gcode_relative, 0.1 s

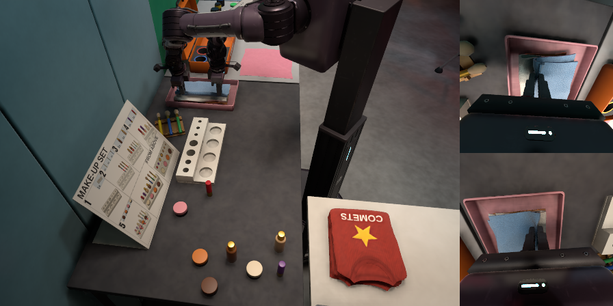R 444 95 61, 0 0 -100, -57 82 0, 5. L 588 193 58, 11 -16 -98, 56 -80 20, 7. Base. Camera -411 930 963, 47 -48 -74, -74 -67 -3

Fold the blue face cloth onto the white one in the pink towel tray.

T1 G91 G1 X-1.6 Y2.1 Z-3.6 A0.0 B0.0 C0.0 S7.1
T2 G91 G1 X-1.4 Y1.6 Z-3.2 A0.0 B0.0 C0.0 S7.6
